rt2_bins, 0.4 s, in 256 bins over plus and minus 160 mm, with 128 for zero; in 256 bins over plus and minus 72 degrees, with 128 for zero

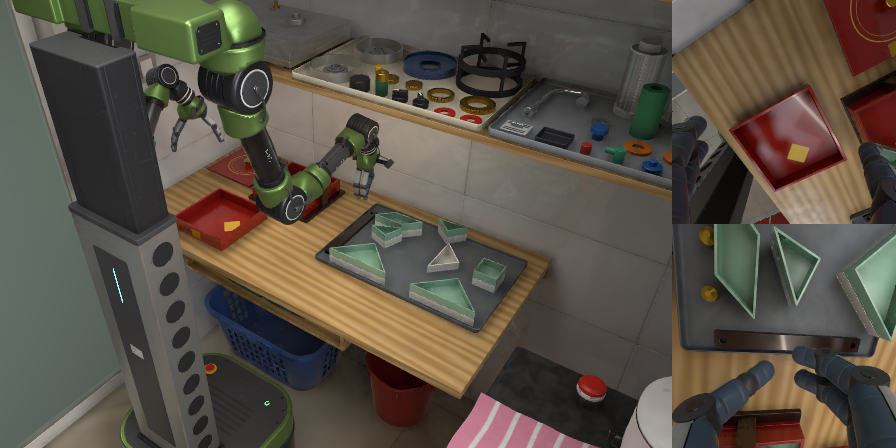R 555 -252 141, -18 -4 -98, -96 -19 18, 16, tips 0 -17 145, 12 16 146, -12 16 147. L 362 255 252, 0 0 -100, 81 -58 0, 126, tips 0 75 145, 12 -74 147, -12 -74 147. Base. Camera -796 -1097 1183, 66 47 -59, 57 -82 -1

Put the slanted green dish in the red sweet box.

0 165 78 107 128 128 114 222 128 128 128 128 128 128 128 128 128 128 128 128 128 128 128 0 128 128 128 128 128 128 128 128 128 128 128 128
